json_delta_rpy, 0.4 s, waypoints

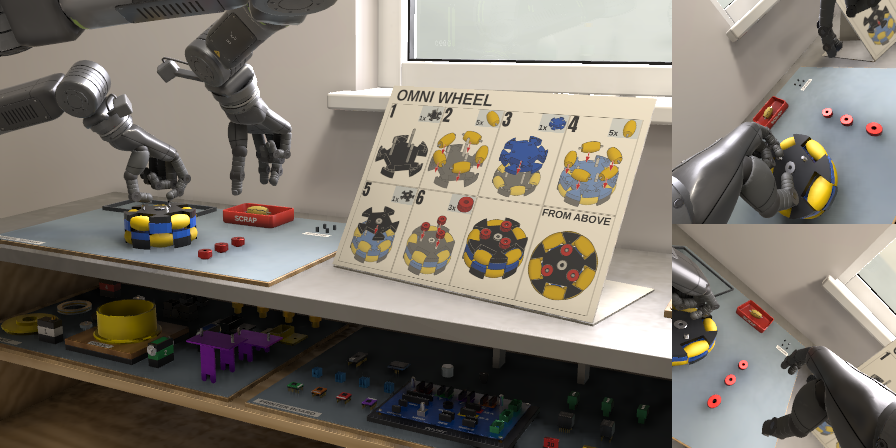R 432 -283 129, 0 0 -100, 100 5 0, 78, tips 15 0 125, 24 94 126, 6 92 125, -10 40 66, -22 39 59. L 456 -76 72, -1 -5 -100, -91 41 -1, 14, tips 17 -27 106, 17 -67 108, 6 -44 74, -10 -40 66, -21 -39 60. Base. Camera -662 -1024 361, 86 47 -22, 48 -88 -1

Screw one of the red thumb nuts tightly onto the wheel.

{"right": {"position": {"x": 24.5, "y": 30.8, "z": -8.4}, "rotation": {"roll": -0.1, "pitch": 0.0, "yaw": -35.6}, "grip": 0.46, "thumb": {"thumb_x": -0.1, "thumb_y": 16.8, "thumb_z": 0.0}, "index": {"index_x": -0.2, "index_y": -18.2, "index_z": -0.2}, "middle": {"middle_x": 0.0, "middle_y": -19.9, "middle_z": 0.4}, "ring": {"ring_x": 0.0, "ring_y": -0.7, "ring_z": 0.1}, "little": {"little_x": 0.2, "little_y": -0.5, "little_z": 0.1}}, "left": {"position": {"x": -2.5, "y": 20.5, "z": 43.3}, "rotation": {"roll": 0.2, "pitch": 0.1, "yaw": -0.6}, "thumb": {"thumb_x": -0.1, "thumb_y": -0.1, "thumb_z": -0.1}, "index": {"index_x": -0.1, "index_y": 0.0, "index_z": -0.1}, "middle": {"middle_x": 0.0, "middle_y": -0.1, "middle_z": 0.2}, "ring": {"ring_x": 0.0, "ring_y": -0.1, "ring_z": 0.1}, "little": {"little_x": 0.2, "little_y": 0.1, "little_z": 0.0}}, "base": {"forward": 0.0, "left": -0.1, "turn_left": 0.0}}
